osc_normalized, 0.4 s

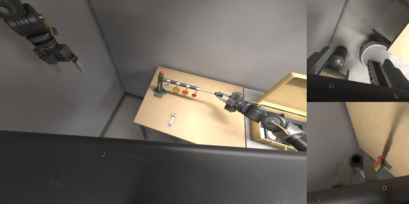R 527 -399 165, 77 45 -44, -55 15 -82, 21. L 465 416 389, 0 0 -100, 0 -100 0, 110. Camera 115 5 776, 47 3 -88, 7 -100 0

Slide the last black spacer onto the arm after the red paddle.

[0.012, 0.042, 0.000, 0.000, 0.000, 0.000, 0.99, 0.000, 0.000, 0.000, 0.000, 0.000, 0.000, -1.00]
